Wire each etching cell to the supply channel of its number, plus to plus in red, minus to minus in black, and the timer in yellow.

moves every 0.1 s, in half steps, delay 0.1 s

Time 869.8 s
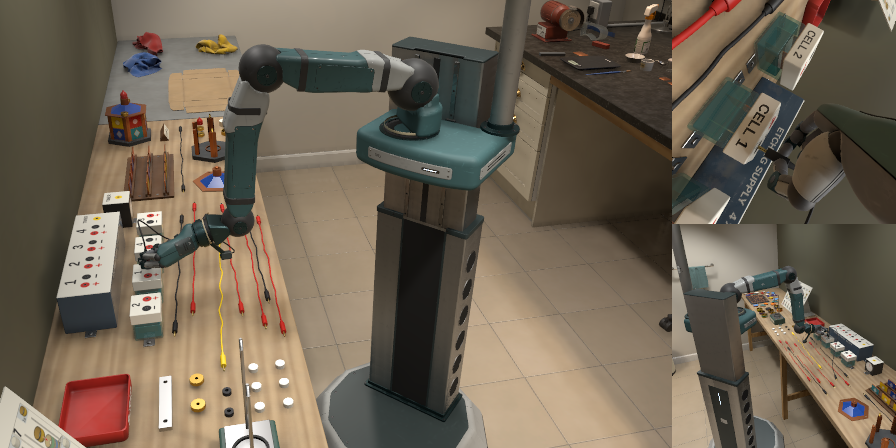C530 R392715574412531536462500408000t518534607i519554609m507545562e465608587

R503514500
R503514502
R505518504
R505522504
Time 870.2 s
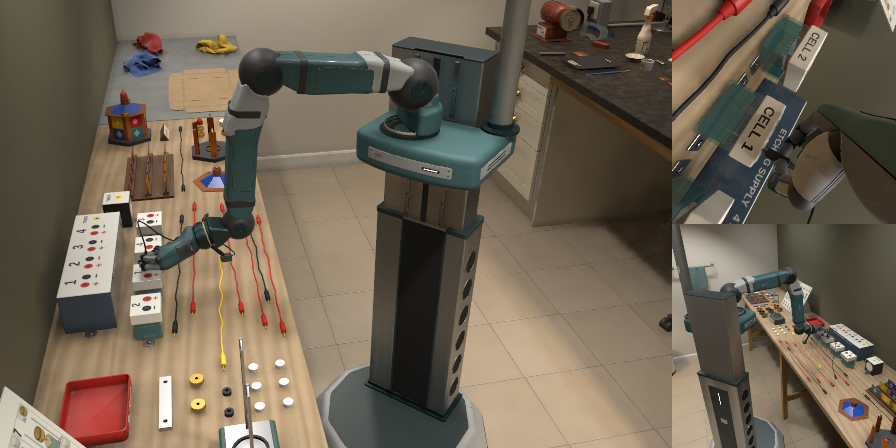C530 R393716574412530536462500408000t517535607i519554610m507545562e465610587

R505526504
R503524502
R504522501
R507524500
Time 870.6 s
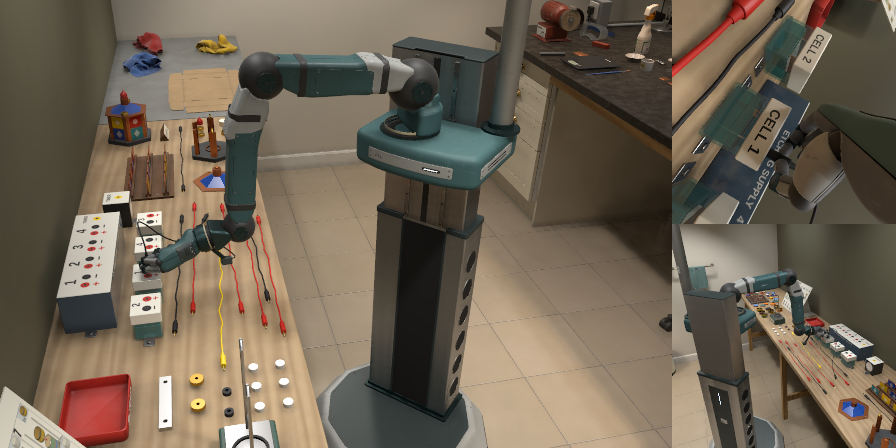C530 R393718574412530536462499408000t516535607i519554610m507545562e465612587

R509526502
R509526504
R507526508
R504526508
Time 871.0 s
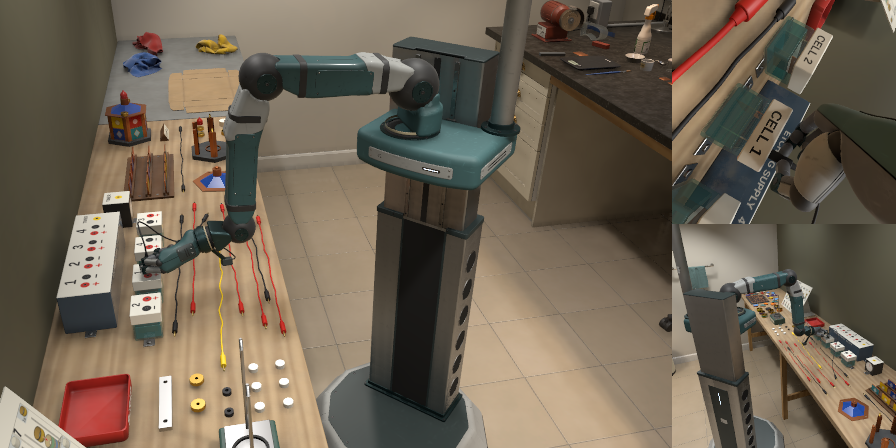C530 R393718574412530536462499408000t514535606i518554610m507545562e465612587

R502524504t505518489i505480485
R502514501t502507497i502492496
R500502497t501499500i500501500
R500496497t501496500i500503500
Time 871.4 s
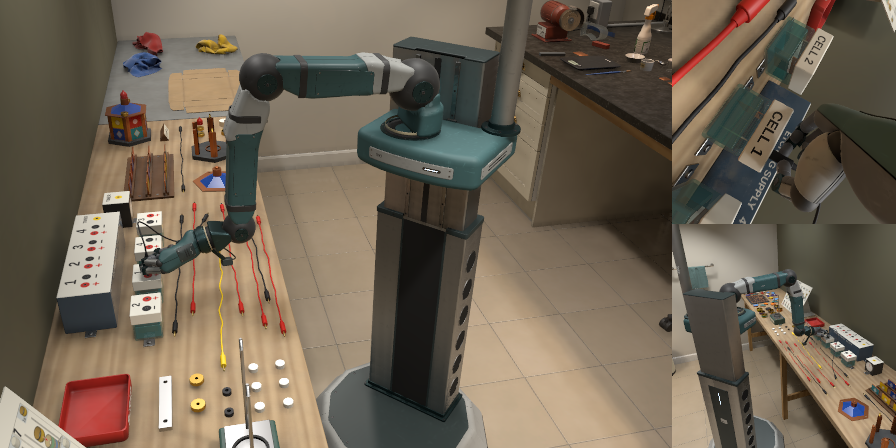C530 R393719574412531536462500408000t514535607i519555610m507545563e465611587

R501492498t501494501i499505500
R518484493500498500500t501490501i498512498m500499505
R535476487498496499500t502493500i498509498m500498507
R546468492494498491500t502500499i499505498m500499508
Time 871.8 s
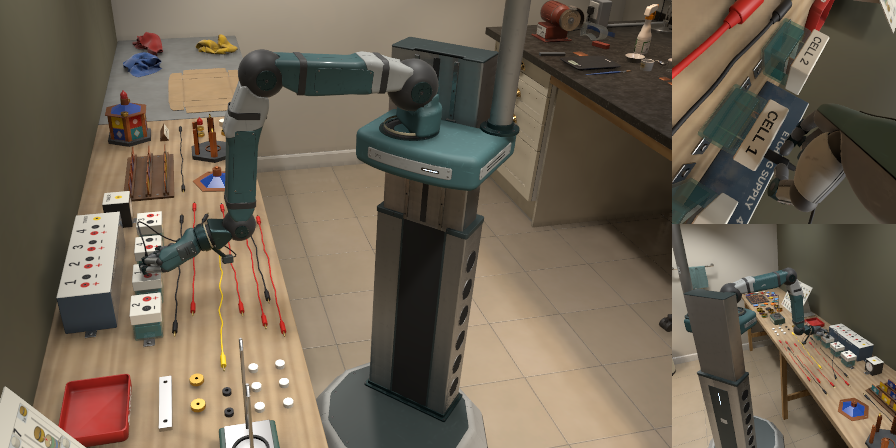C530 R395716573412532535463500407012t515527608i518563609m507544565e466607586

R546462502492502481500t502504499i500500499m500500506
R538462513488508473500m500500505
R528466519485512471500i500499500
R523466523485514471500
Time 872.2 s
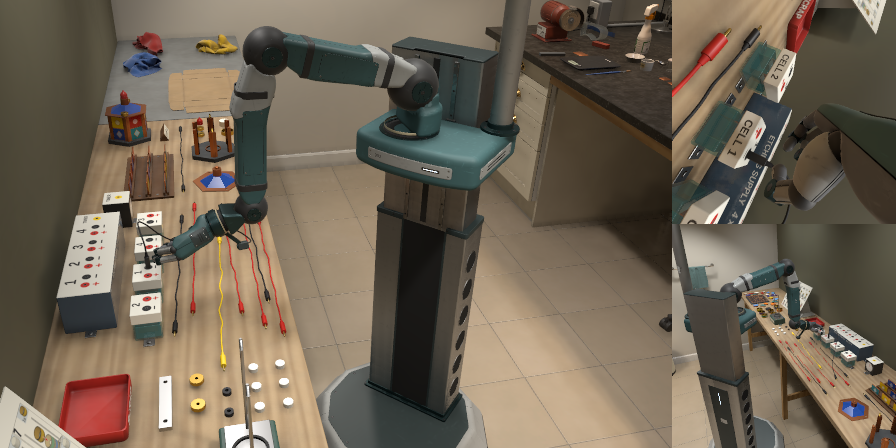C530 R404709574419547535460499408011t517529607i517565608m507543573e470592587

R523468523486516469500
R525468524486516469500
R524470521486516472500
R515480514492510481500
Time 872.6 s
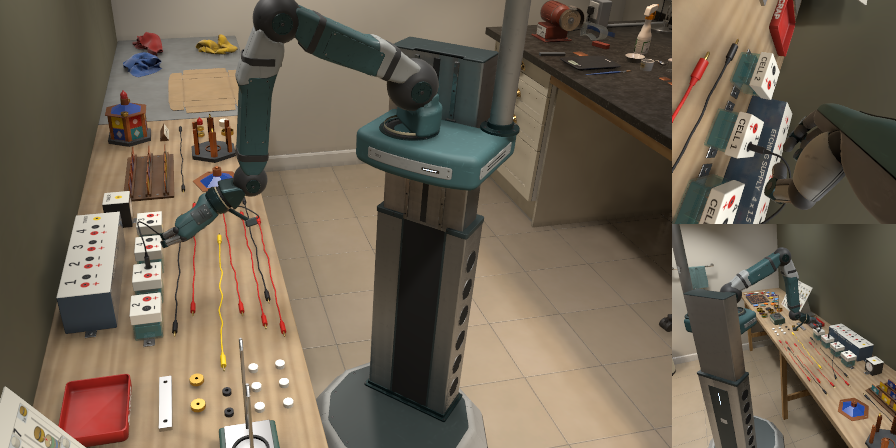C530 R410703578435566537450499413010t517530606i517565608m507543574e476578591

hold
hold
hold
R522506487488506493500
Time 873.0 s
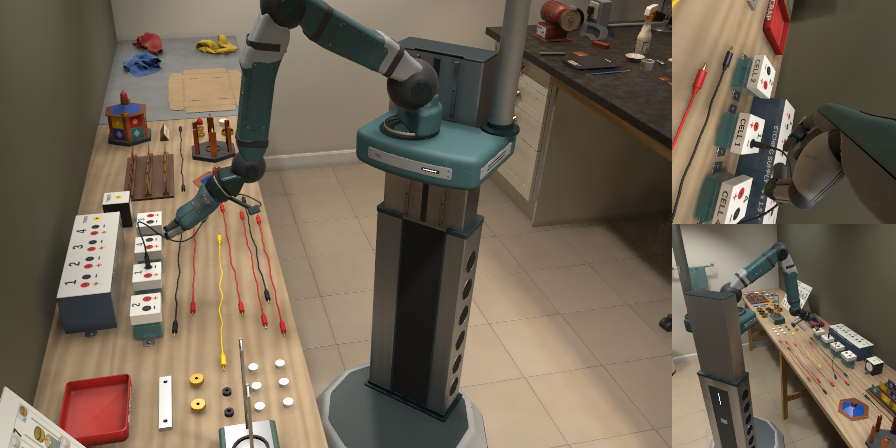C530 R412702579440571537447500415010t517530606i517565608m507543574e477576591

R543512473475512486500
R554514465472514484500
R555514464473514482500
R555514464472516481500
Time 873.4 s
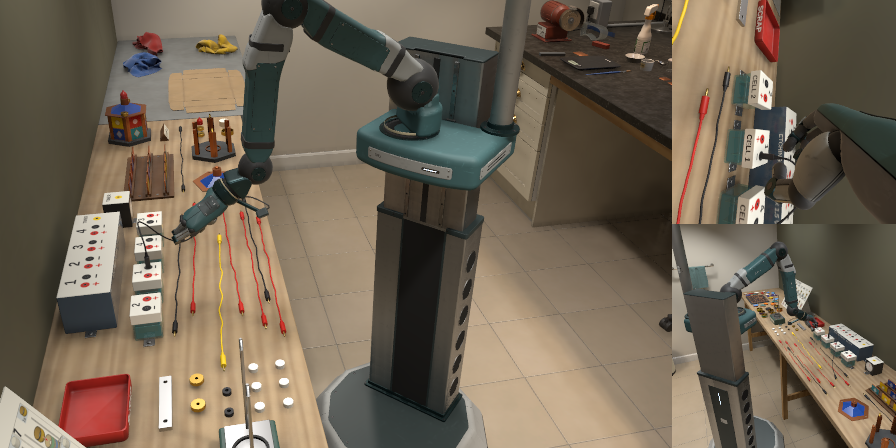C530 R421704574450581530440492420010t517530606i517565608m507543574e479575588

R555516464472516481500
R556516462473516479500
R556516462475516481500
R556516462475516481500
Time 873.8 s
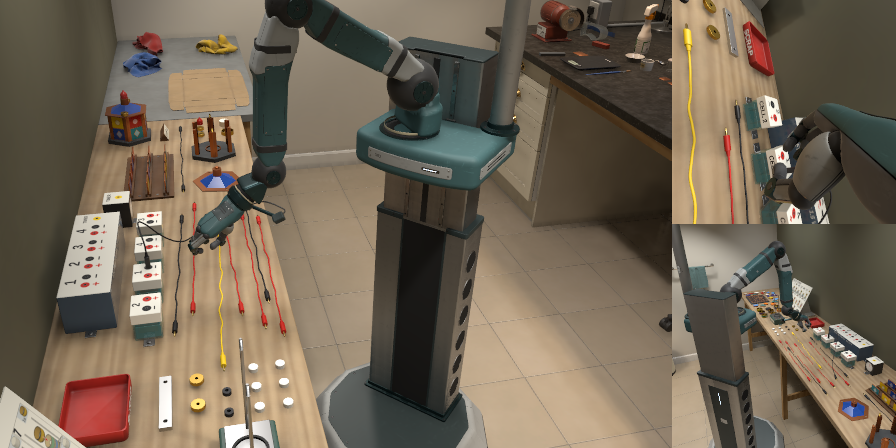C530 R433708566466592518429487431010t517530606i517565608m507543574e481574583

R557518461476518479500
R559522462474518478500
R562526462477518477500
R565532461477518477500
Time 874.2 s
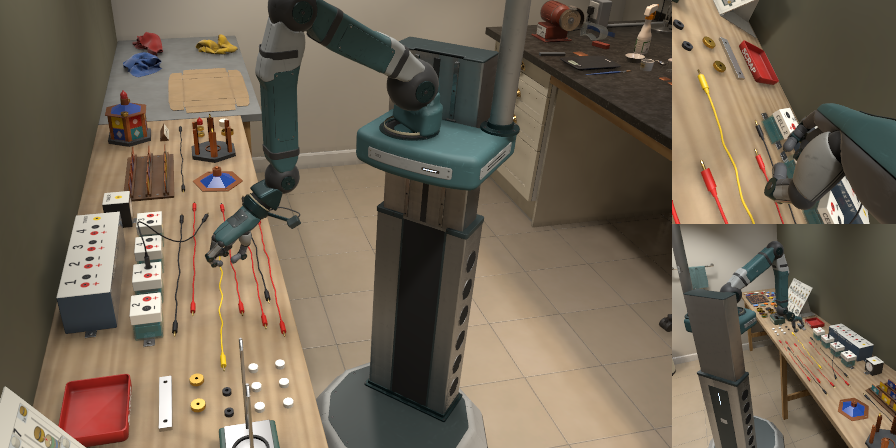C530 R446712558481598503419487443010t517530606i517565608m507543574e482576577

R566540462477518477500
R567554465480518477500
R567566468481516478500
R567572471483514480500
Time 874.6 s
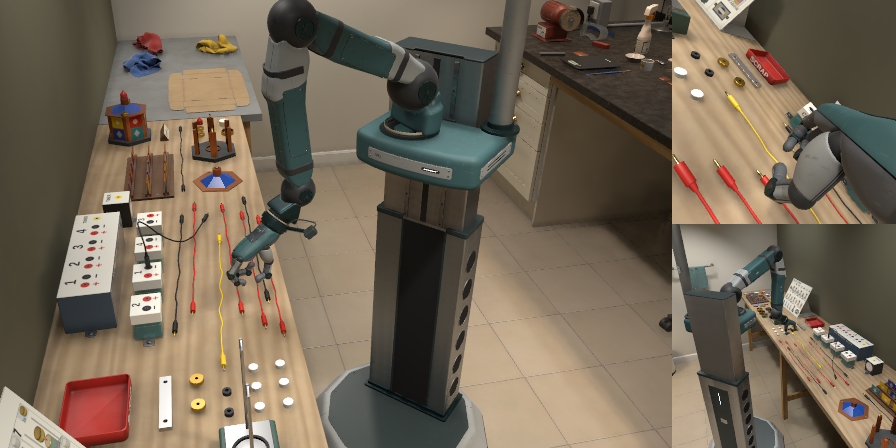C530 R460722550498599489411493456010t517530606i517565608m507543574e482586568

R564570476485514481500
R542544484490508487500
R516516492496502495500
hold
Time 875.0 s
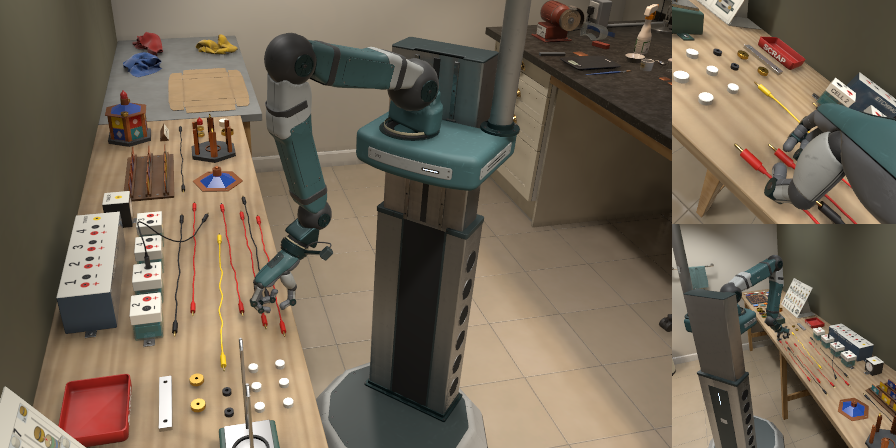C530 R471734546507598481407500463010t517530606i517565608m507543574e481596561

hold
R507512488500496500500
R514526478500492500500
R514532478500492500500
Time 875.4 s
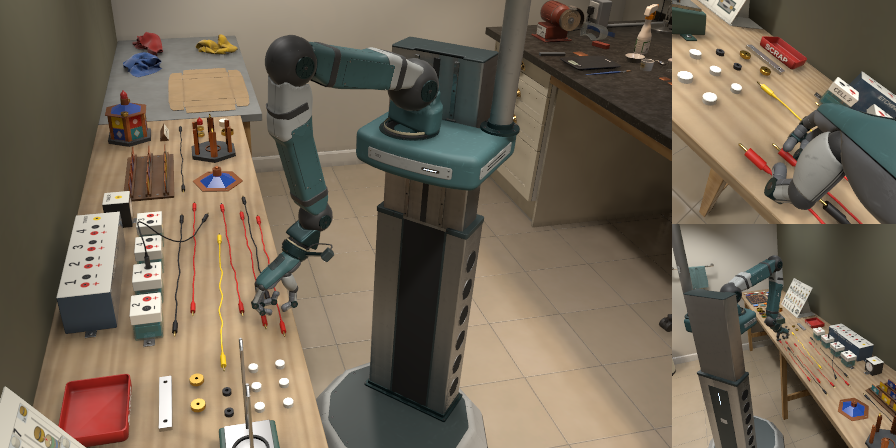C530 R472736544508598481408500462010t517530606i517565608m507543574e482599559

R510530483500494500500
R507526490
R502520497
R500512500
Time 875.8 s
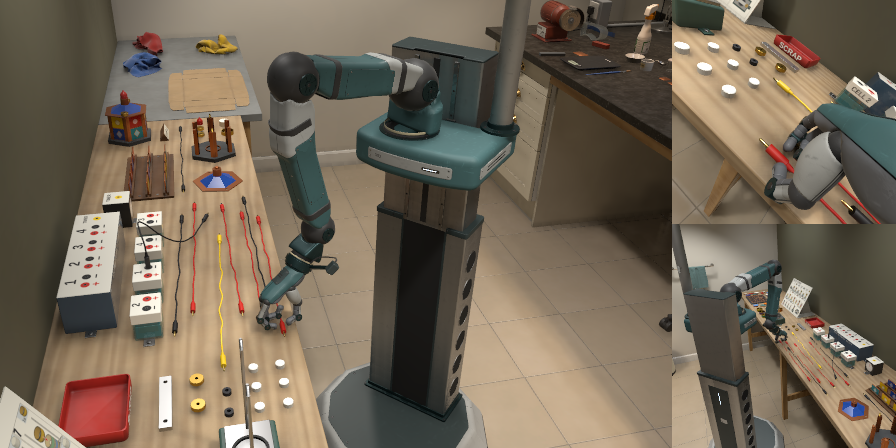C530 R474742541509598481409500458010t517530606i517565608m507543574e482604556

R500506500t501503500i501495500
hold
hold
Rt500503501i500495501
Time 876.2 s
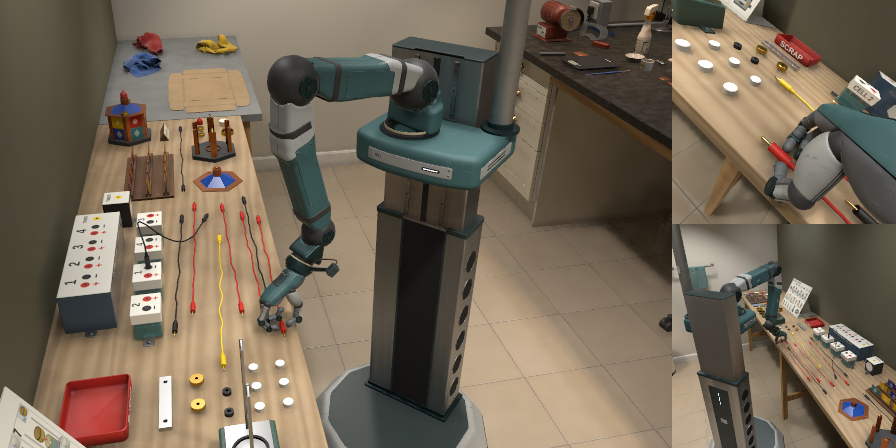C530 R474742541509598481409500458006t518531606i518561607m507543574e482604556

hold
Rt500503501i500495501
Rt500502499i501497498
Rt501511494i502489493m500500498
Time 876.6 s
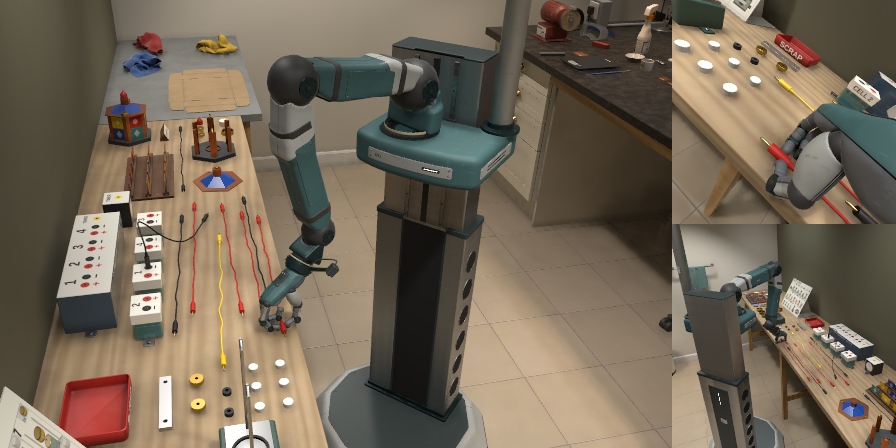C530 R474742541508598481409500458002t518533606i518557608m507543574e482604556

Rt502519488i504482487m500500497
Rt503521487i505481486m500500497
Rt503522488i505480487m500500497
Rt503521488m500500497
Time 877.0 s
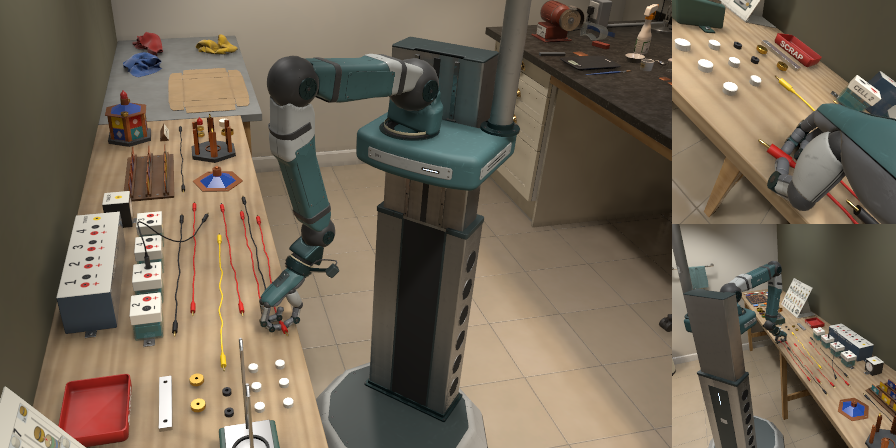C530 R474742541509598481409500458000t518536604i519555606m507543571e482605556

Rm500500497
Rm500500497
hold
Rm500500497
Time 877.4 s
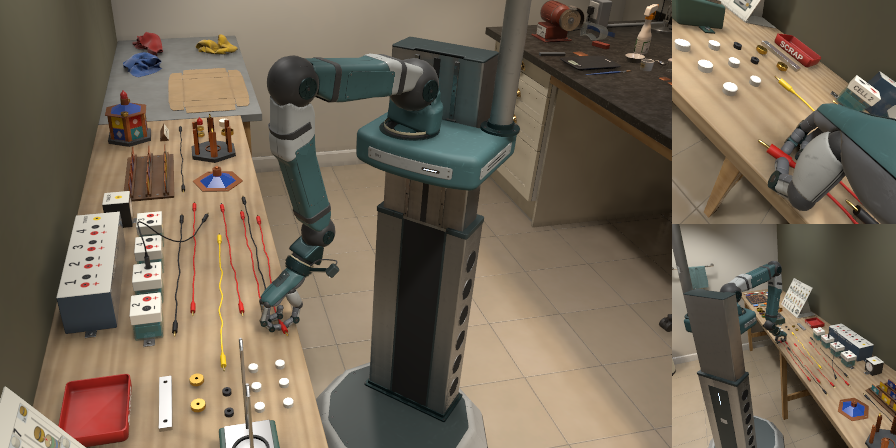C530 R474742541508598481409500458000t518536605i519555607m507543567e482604556

R502494501
R499478502
R485454506505494506500m500501498
R469434514509488514500t503517490i504483489m500501498
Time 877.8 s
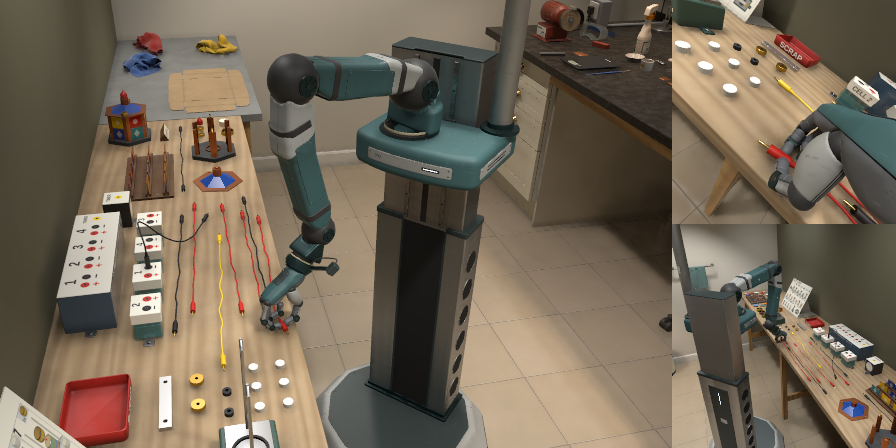C530 R474739541508598481409500458000t517536605i519555607m507543565e483599558

R455424523513484520500t502513493i503487492m500500497
R447422527517480523500t502509496i502490495m500501498
R444426528521478526500i502490494
R444436528521478526500
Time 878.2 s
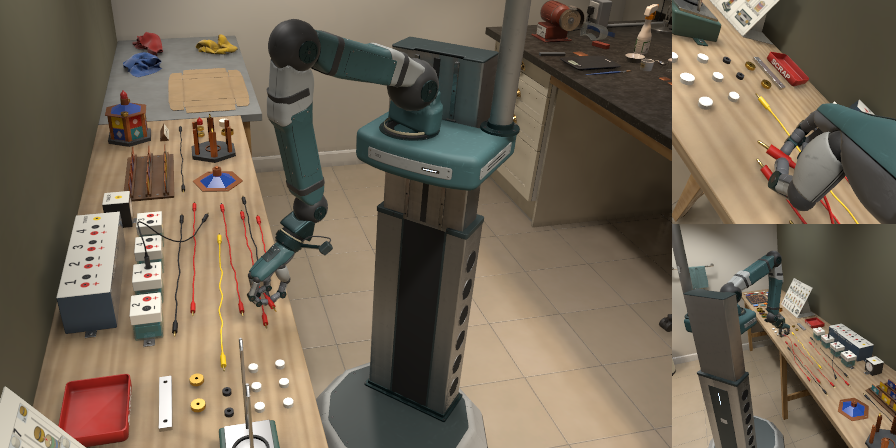C530 R464723546495600492416491446000t517535606i519555608m507545562e484584567

R445450526521480526500t502510495
R448464526521480526500t502512493i503488492m500500501
R450476523522480524500t502515492i503486491
R450484520522480524500
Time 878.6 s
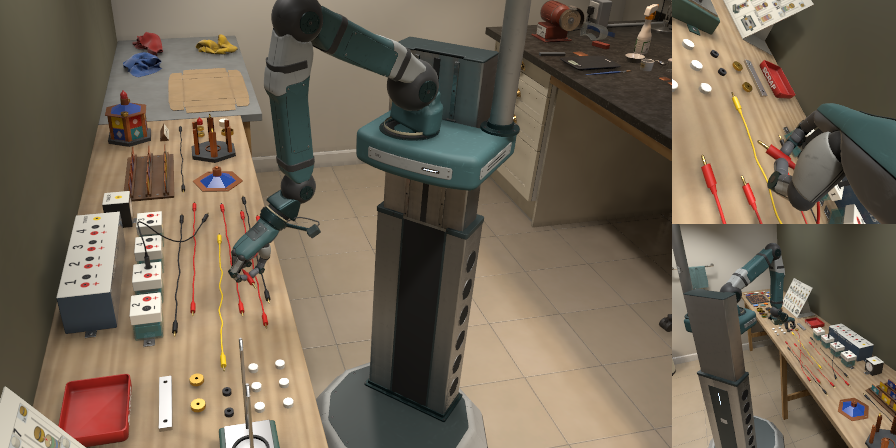C530 R452713552476597505428486432000t518535606i519555608m507545562e484577573

R451490518522480524500t501511495i502490494
R453494519525480524500t502512494i502489493
R453494519525480524500t502509495i502490494
R453494519525480524500
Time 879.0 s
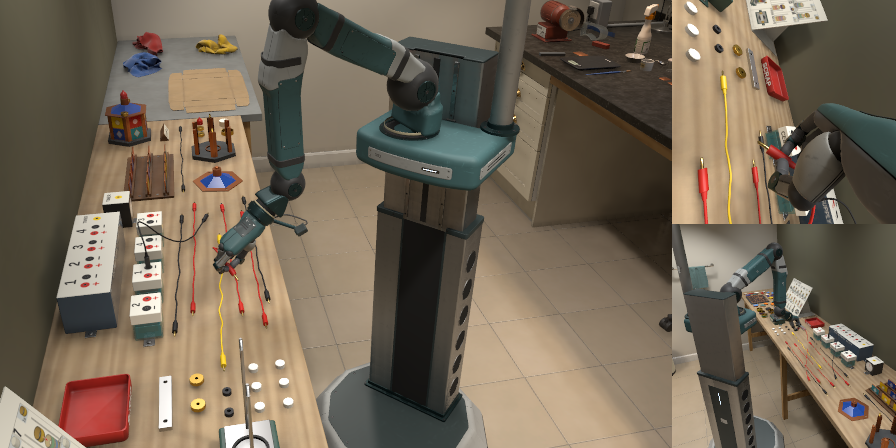C530 R441711556459590516442487420000t517535606i520555608m507545562e482578576

R453494519525482524500
R454494518526482522500
R455494519526482522500
R455494519526482522500
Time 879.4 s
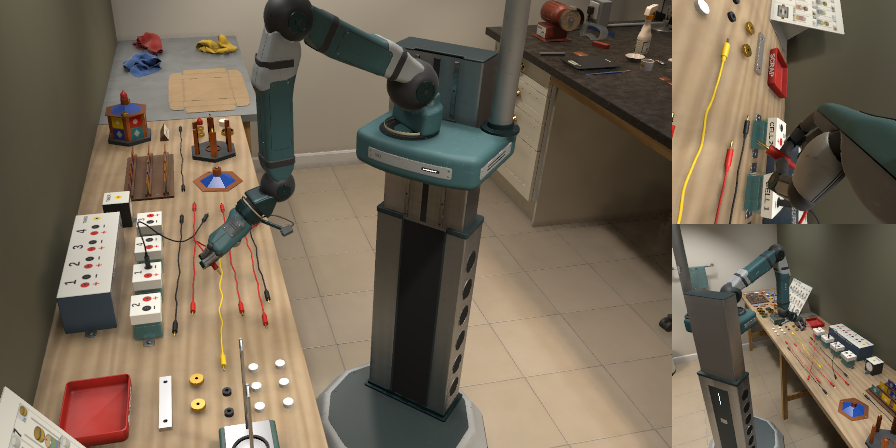C530 R430709560442578524455494411000t518535606i519555608m507545562e479580579

R455494519527484523500
R454494518529484522500
R454494518529484522500
R454494518529486522500
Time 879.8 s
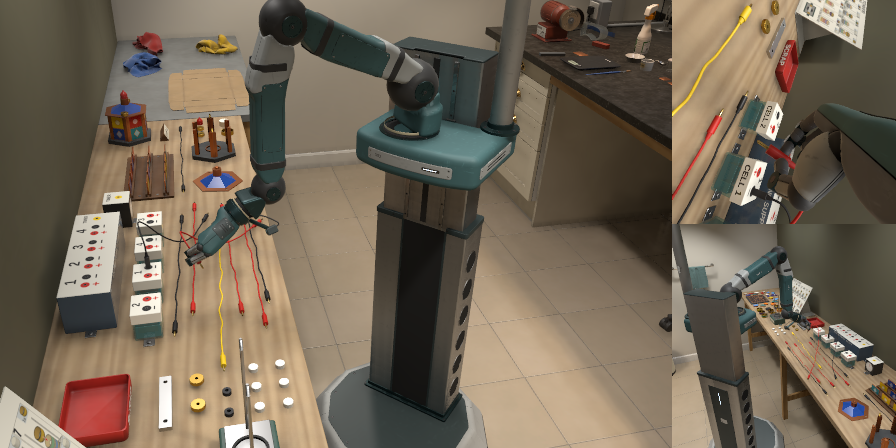C530 R420707564427561530467506406000t518535606i519555608m507545562e476583581

R451496518529486522500
R450498517530486520500
R438506508527488518500
R427514500521492516500
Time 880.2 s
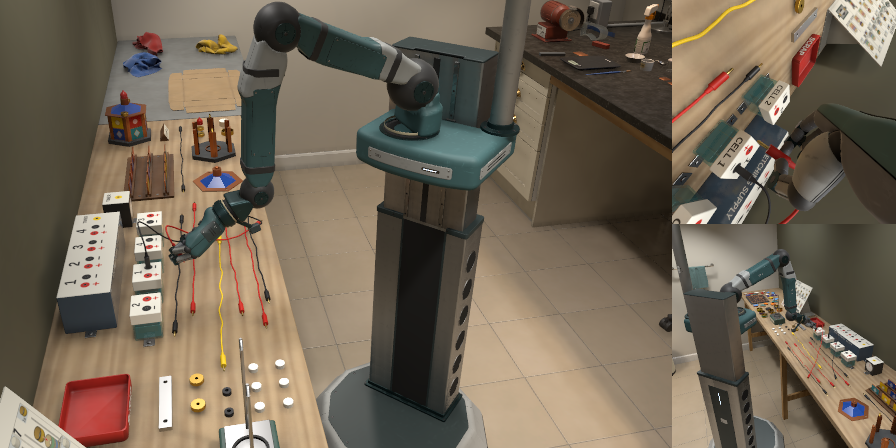C530 R409706567416543533475522406000t518535606i519555608m507545562e473588583

R423524489511496508500t502511495
R428528483t502513493i502487492
R454520485502500501500t503516492i503485490
R483508492500500500500t503518490i503483488
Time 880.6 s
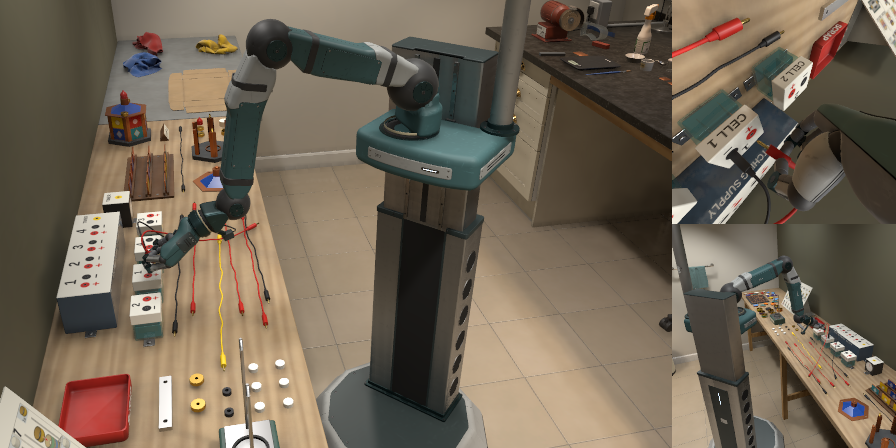C530 R393711565413535533476528407000t518535605i520555608m507545562e469597583

hold
Rt503514492i503487491m500500499
Rt502510495i501490494
Rt502509495i502491494
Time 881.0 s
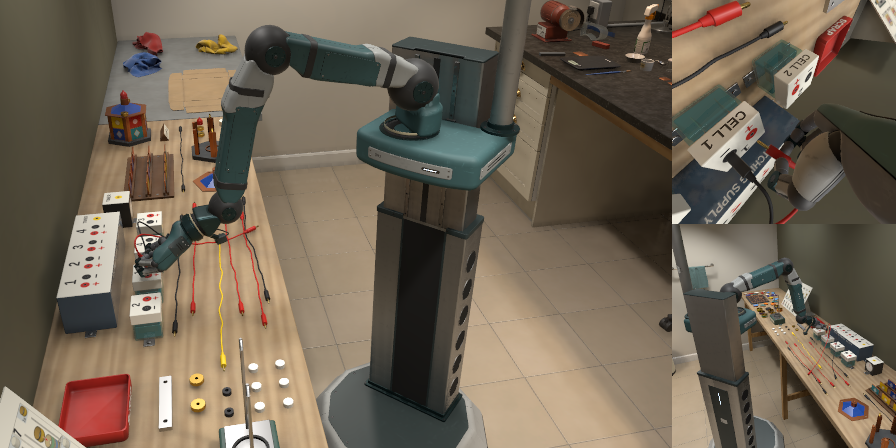C530 R392711565413535533476528407000t518535605i519555607m507545562e469597583

hold
R500502500500500497500
R499512502500502490500
R497518500499504484500
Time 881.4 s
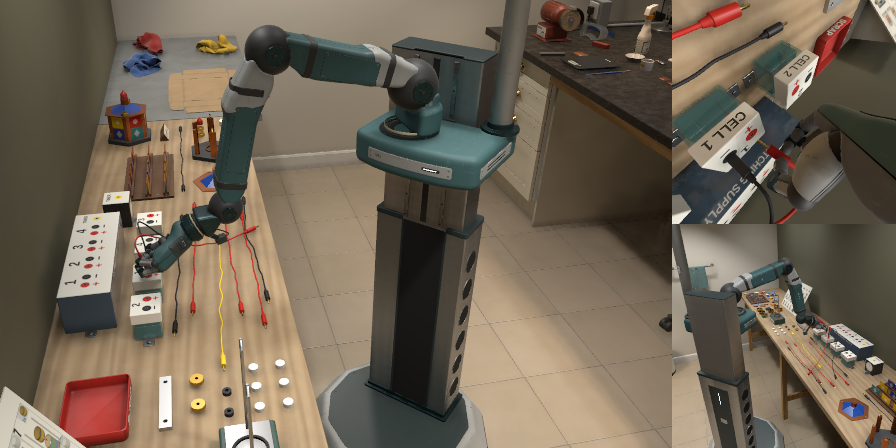C530 R392712565413537533476528407000t518535605i519555607m507545562e469597583

R494514498500502487500
R491508496
R491506496
R492506497
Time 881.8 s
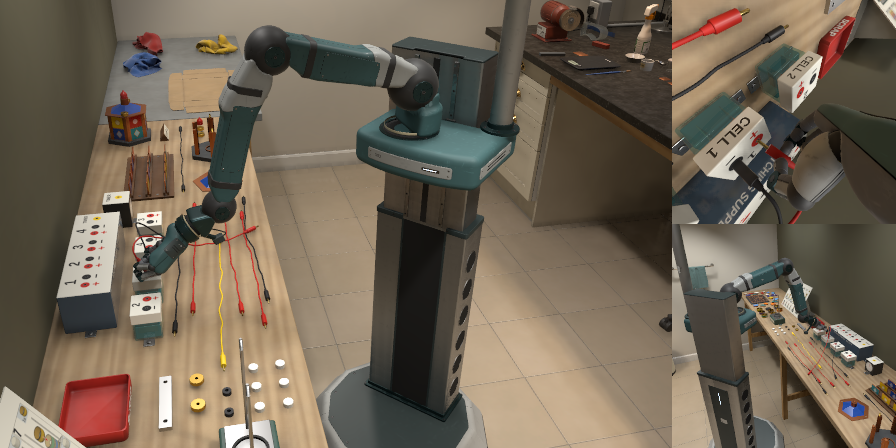C530 R391715564416543535477529407000t518535605i519555607m507545562e469598583

R492506497
R496506499499500502500
R502504501492502507500
R508502503488504513500t502510495i501490494m500500501
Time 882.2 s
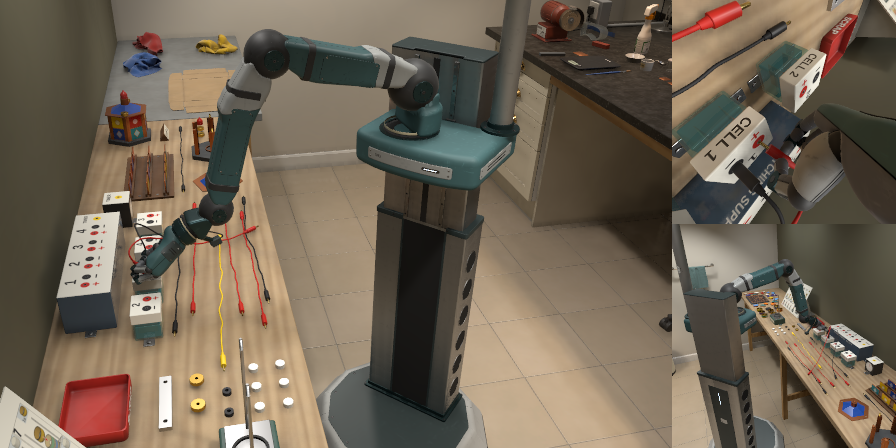C530 R390716564416542534476528407000t518535605i519555607m507545562e469600583

R512500507481506518500t503511495i502489493
R516500509476508522500t504514493i503487492
R517500508473508525500t504516491i503485490
R517502508477506523500t504518489i504483488
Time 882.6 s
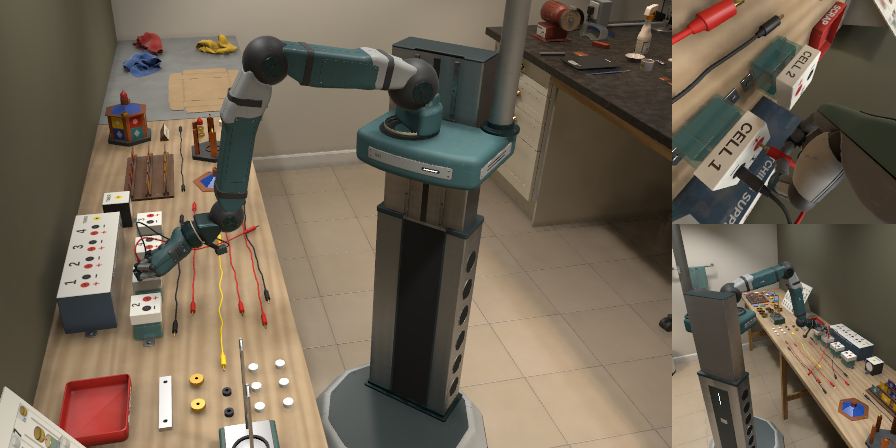C530 R392715565413536533469511406000t517535605i519555607m507545562e467605583

R511502506486504515500t504521487i504481486
Rt504522486i504480485
hold
R502502501500500500500
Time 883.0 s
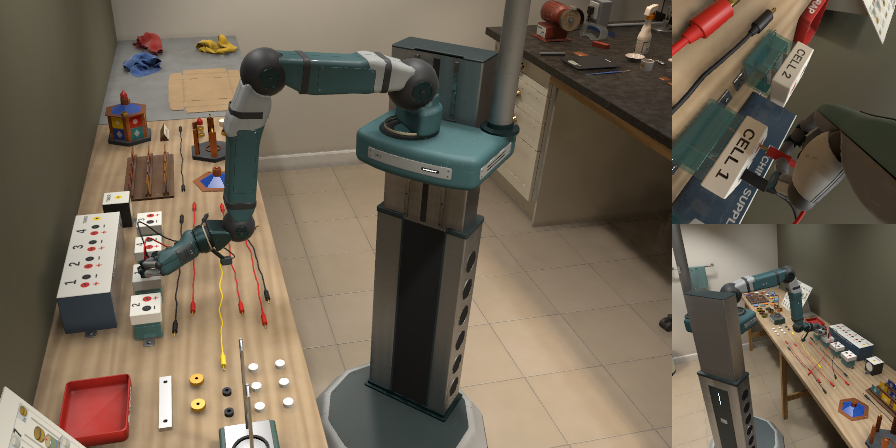C530 R394715566410531532466500406000t518536605i519555607m507545562e467608583

Ri505479484
hold
hold
hold
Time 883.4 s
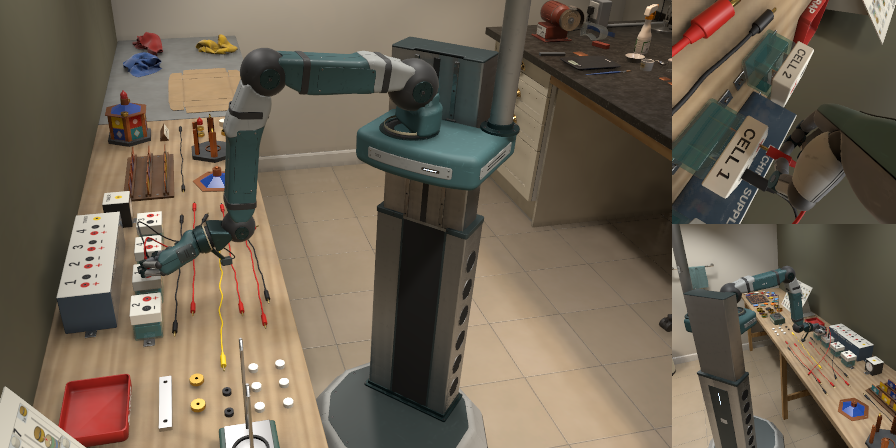C530 R394715566410531532466500406000t518536605i519555607m507545562e466608583

hold
R502504501
R502508501
R502512501
R503514500
R504516501
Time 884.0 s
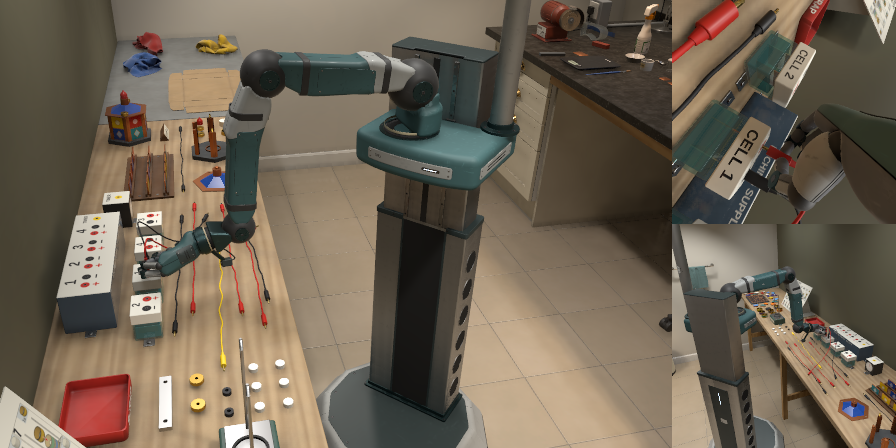C530 R394716566410531532466500406000t517536605i519555607m507545562e466610583

R505518504
R505524504
R505526504
R506522502
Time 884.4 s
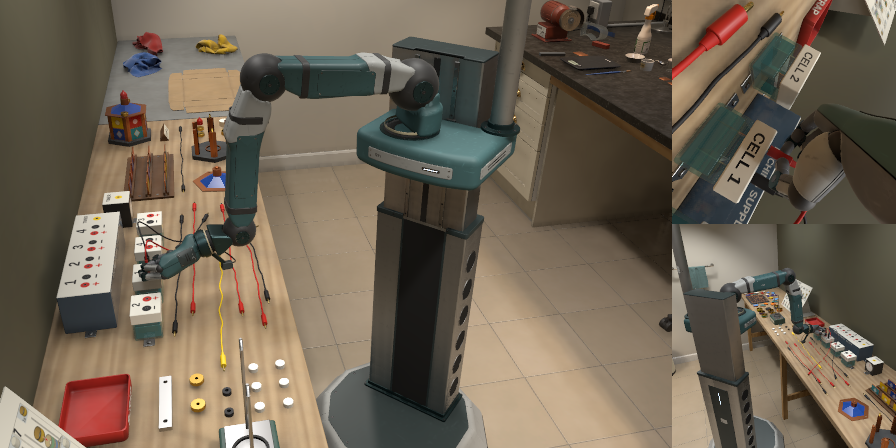C530 R394718566410530532466499406000t516536605i519556608m507545562e466612583

R506524502
R509526502
R510528503
R508528506502500497500
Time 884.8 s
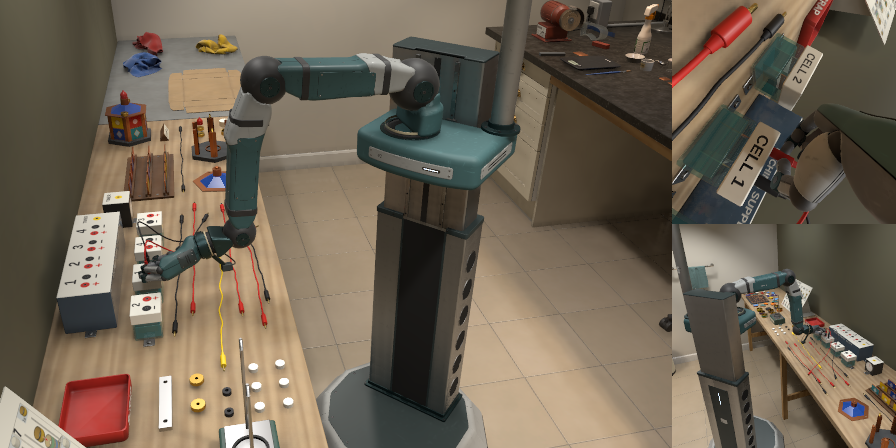C530 R394719566410530532466498406000t514536605i519556608m507545562e466613583

R507528508
R505528506
R502522504t505514492i504485490
R502508501t501503498i501496498
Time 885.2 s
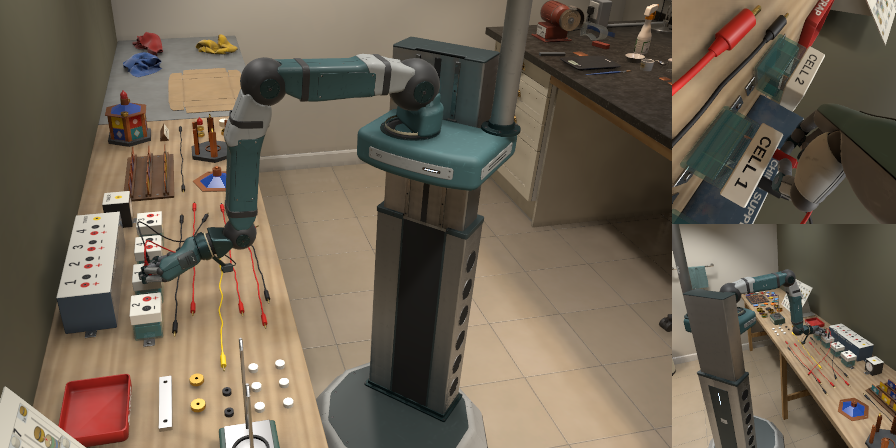C530 R394719566410530532466499406000t514537605i519556608m507545562e466613583

R501496498t500498500i500501500
R500492497t500496500i500503500
R505488496t500494501i499507500m500500501
R522480491502496501500t502492502i499508499m500499505
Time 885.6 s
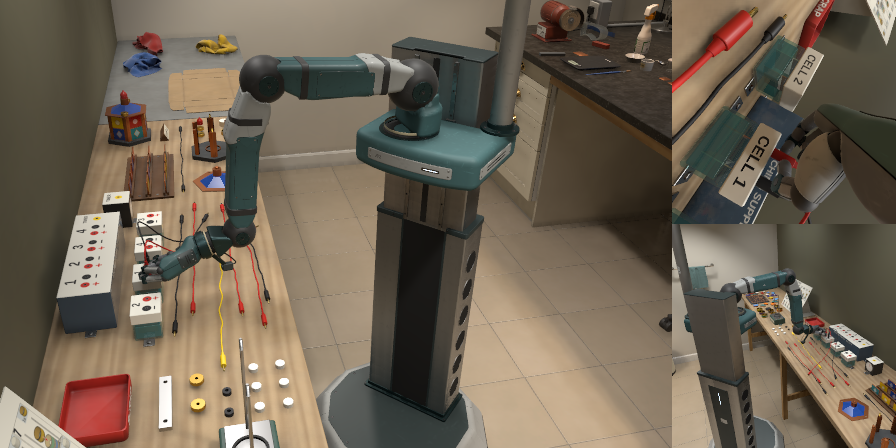C530 R394719566411531532466500406003t514534605i518559608m507545562e466611583

R538474489500496497500t503495501i499506499m500498507
R546466495494500488500t503499501i500502500m500498508
R545460504490504477500i500499500m500500506
R536462515489508472500m500500504
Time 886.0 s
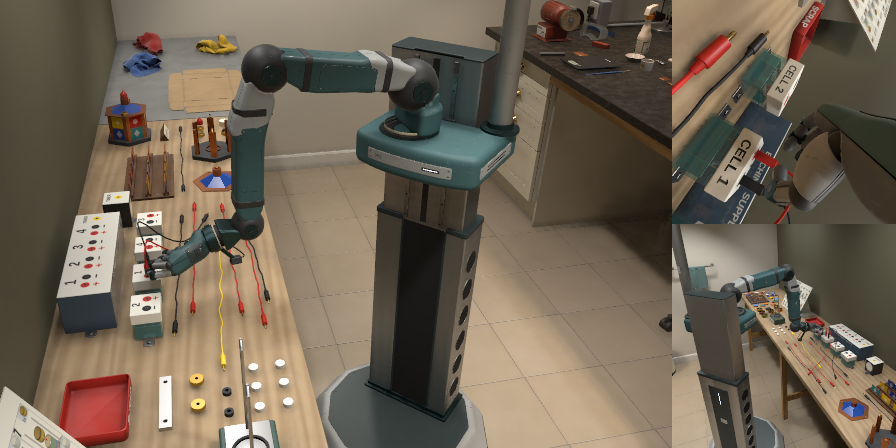C530 R402713565412537530467499405011t516528606i517566608m507543570e469600582

R527466521487512470500t501501500m500501503
R523468523486514469500
R523466523487516468500
R525466524489516469500
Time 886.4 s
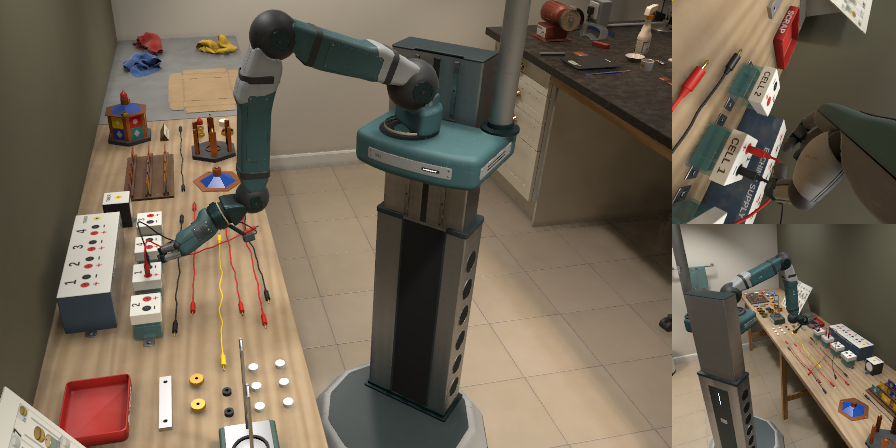C530 R409706569425558532459499409010t517529607i518565608m507544574e474584585

R523472520489514474500
R512484511494510485500
R502494504498504493500
hold
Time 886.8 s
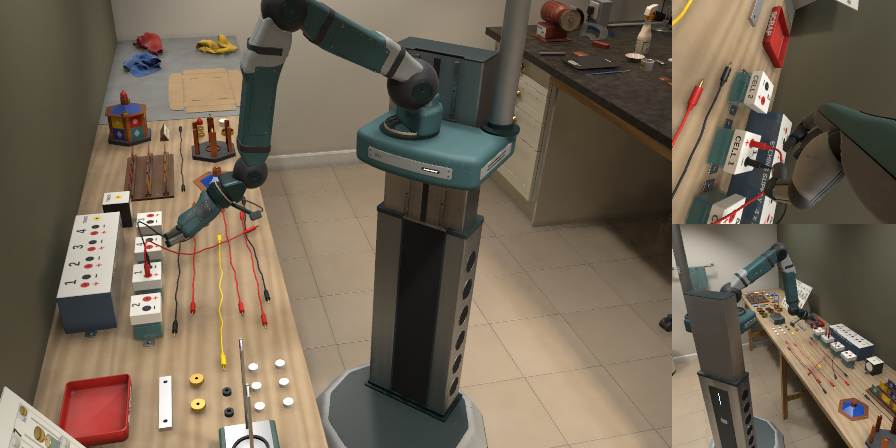C530 R413702572438571534452500412010t517529607i518565608m507544574e478576588

hold
R508506536494512495500
R517512573486526489500
R522516590482532487500
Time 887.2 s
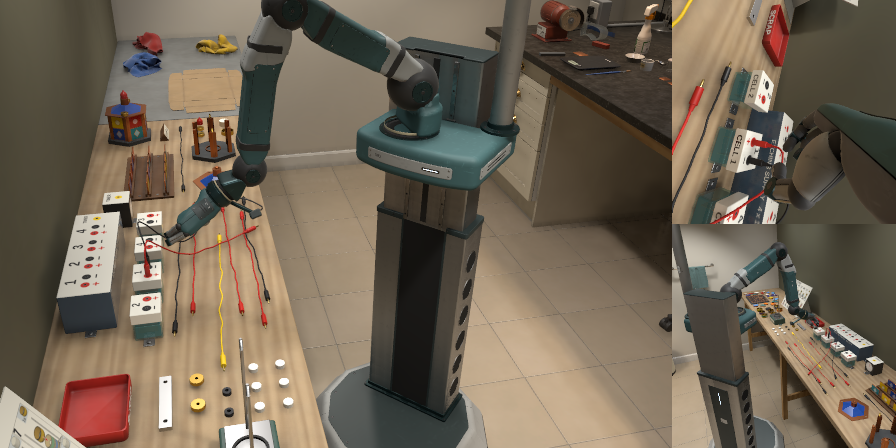C530 R414703577442574536446499416010t517529607i518565608m507544574e478576591

R521514589482534487500
R520514586484534488500
R520514586484534488500
R519516587486534489500
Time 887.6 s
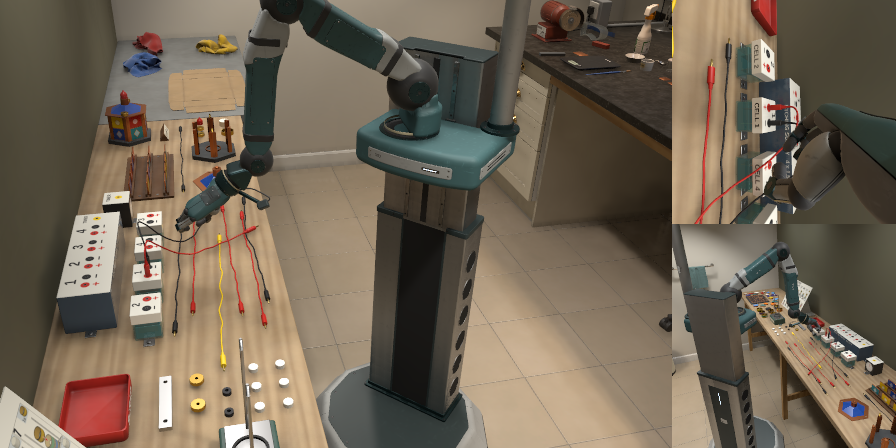C530 R420706595459583538427495432010t517529607i518565608m507544574e476575601

R519514587486534489500
R520514583484534491500
R521514581484536491500
R521516581484536491500
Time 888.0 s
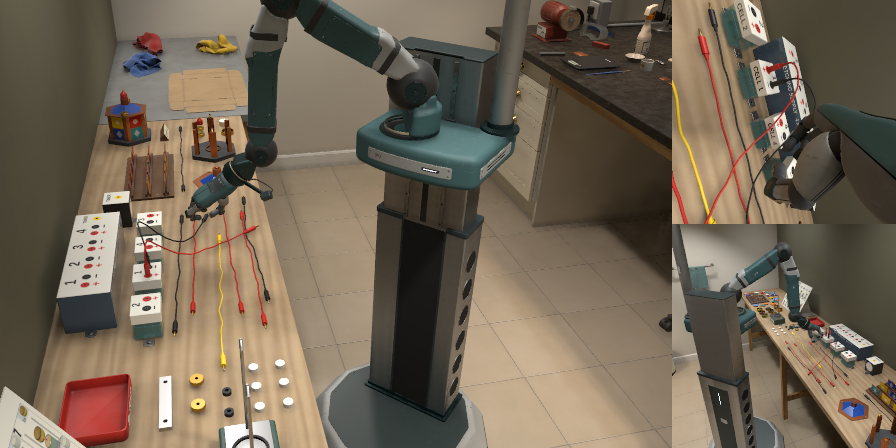C530 R424709612475590536412494453010t517529607i518565608m507544574e475575611

R523518583485536494500
R524520581486536495500
R528526579485534494500
R533532575485536494500
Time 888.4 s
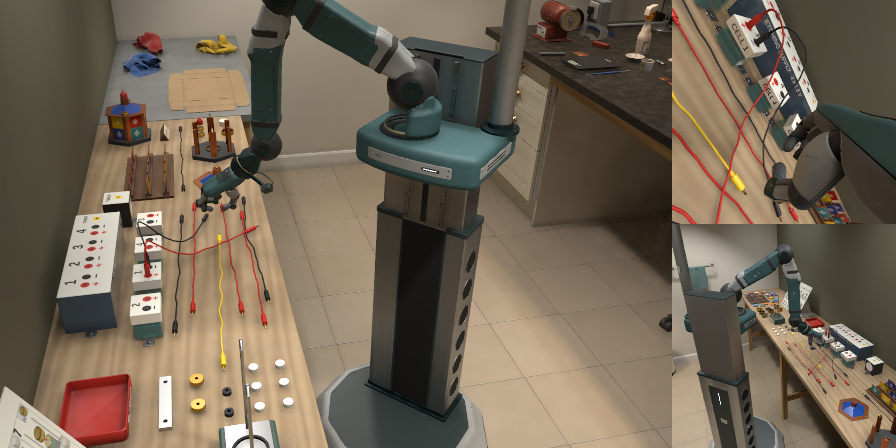C530 R430714628488595530403495478010t517529607i518565608m507544574e475577622

R539540575486536495500
R546550572487536498500
R552560570487536498500
R555564567485536496500
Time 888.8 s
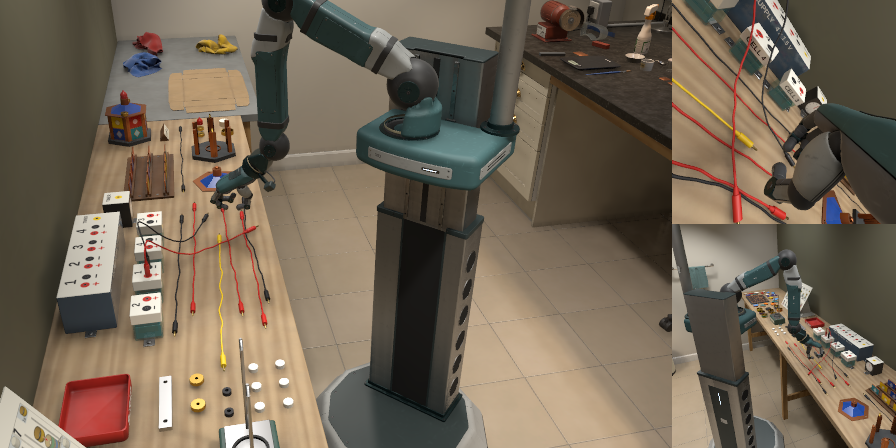C530 R439723643498598521400497504010t517529607i518565608m507544574e473585634

R551560561488534496500
R534538541494520498500
R514514518498508499500
R502500504
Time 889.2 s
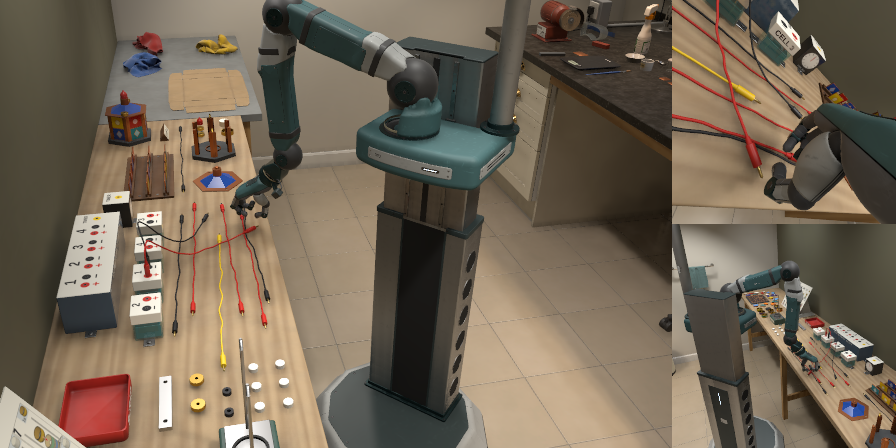C530 R447734652503599513403500524010t517529607i518565608m507544574e473593643

hold
hold
hold
R495512484500496500500t500497500i500502500
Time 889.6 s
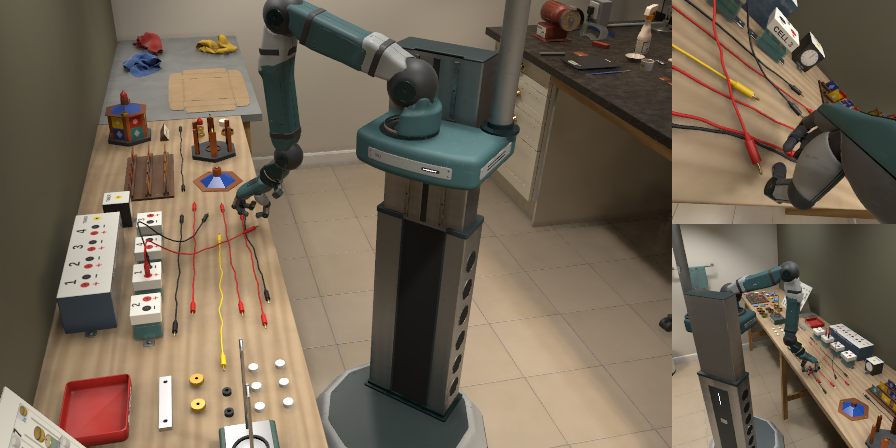C530 R447733653504599513403500524010t517529607i518565608m507544574e473592643

R491526468500492500500
R491532466500490500500i500502500
R493532472500492500500t500499500
R496528485
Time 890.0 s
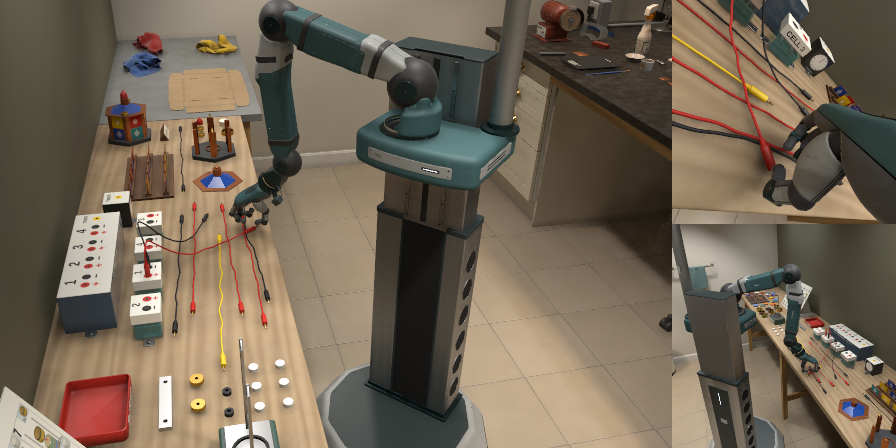C530 R446738647503599514402500519014t517527606i518567608m507544574e470598639

R498522493
R500512497
R502508497t500505500i500497502
Ri500497502
